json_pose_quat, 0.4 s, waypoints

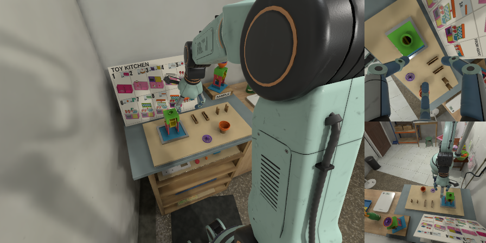R 480 -140 186, 27 -4 -96, 26 -96 12, 75, tips 0 -46 147, 39 23 146, -40 23 147. Camera 42 166 634, 58 -38 -72, -55 -84 0
{"arm": {"position": [0.480, -0.140, 0.186], "rotation": [0.040, 0.980, 0.140, 0.134], "gripper": 0.075, "thumb": [0.000, -0.046, 0.147], "index": [0.039, 0.023, 0.146], "middle": [-0.040, 0.023, 0.147]}}

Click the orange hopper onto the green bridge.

{"arm": {"position": [0.392, -0.256, 0.142], "rotation": [0.013, 0.987, 0.151, 0.045], "thumb": [0.000, -0.045, 0.147], "index": [0.040, 0.023, 0.146], "middle": [-0.039, 0.023, 0.147]}}
